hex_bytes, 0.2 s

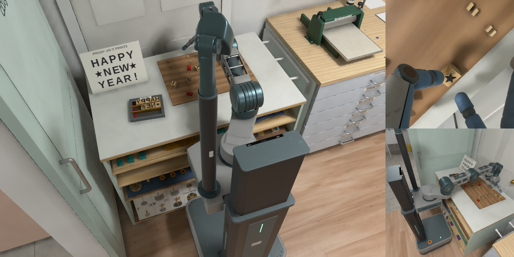R 18 1143 1494, -4 98 18, -23 -19 95, 30, tips 0 -24 157, 124 0 138, 0 24 157, -124 0 138. Base. Camera 1206, -4 78 62, 100 5 0

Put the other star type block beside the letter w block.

7EB80880F7EC80680AD05800800800800800800800800800800800800800800800
